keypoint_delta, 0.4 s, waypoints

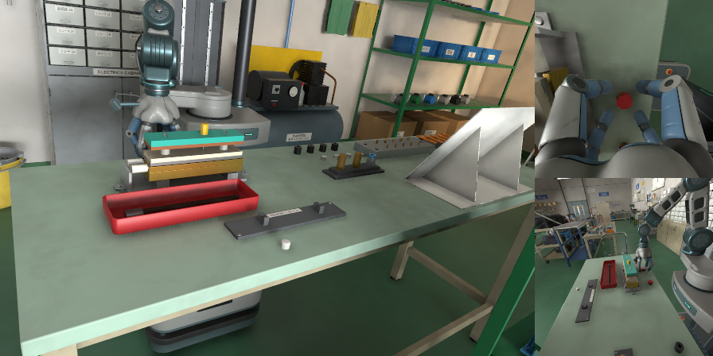R -242 374 922, 0 100 0, 21 0 98, 60, tips 0 -39 157, 40 0 157, 0 40 157, -40 0 157. Base. Camera 404, 6 40 92, 99 -14 0

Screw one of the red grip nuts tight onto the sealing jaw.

R499504501506499529493500469t500505500i490500498m500489498r509500498 B500500500
